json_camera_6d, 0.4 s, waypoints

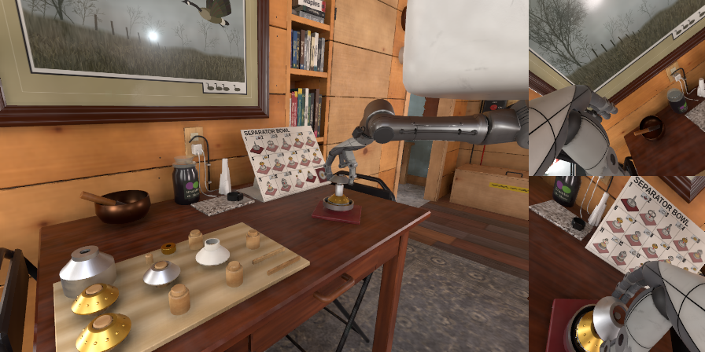R 249 9 864, 0 97 25, -57 -20 80, 64, tips 12 10 134, 25 89 135, 7 90 135, -12 47 60. L -288 -386 483, 0 97 25, 62 20 -76, 104, tips 9 10 133, 25 -112 135, 7 -113 135, -11 -113 131. Camera 351, 0 -97 -25
{"right": {"position": [0.249, 0.009, 0.864], "rotation": [-0.821, 0.143, -0.553, -0.571, -0.200, 0.796], "gripper": 0.064, "thumb": [0.012, 0.010, 0.134], "index": [0.025, 0.089, 0.135], "middle": [0.007, 0.090, 0.135], "ring": [-0.012, 0.047, 0.060]}, "left": {"position": [-0.288, -0.386, 0.483], "rotation": [0.786, -0.157, 0.598, 0.619, 0.196, -0.761], "gripper": 0.104, "thumb": [0.009, 0.010, 0.133], "index": [0.025, -0.112, 0.135], "middle": [0.007, -0.113, 0.135], "ring": [-0.011, -0.113, 0.131]}}

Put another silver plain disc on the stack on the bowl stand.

{"right": {"position": [0.249, 0.043, 0.873], "rotation": [-0.821, 0.142, -0.553, -0.571, -0.203, 0.796], "gripper": 0.049, "thumb": [0.012, 0.022, 0.134], "index": [0.025, 0.084, 0.135], "middle": [0.007, 0.084, 0.135], "ring": [-0.012, 0.047, 0.060]}, "left": {"position": [-0.288, -0.386, 0.483], "rotation": [0.786, -0.157, 0.598, 0.618, 0.197, -0.761], "gripper": 0.104, "thumb": [0.009, 0.010, 0.133], "index": [0.025, -0.112, 0.135], "middle": [0.007, -0.113, 0.135], "ring": [-0.011, -0.113, 0.131]}}
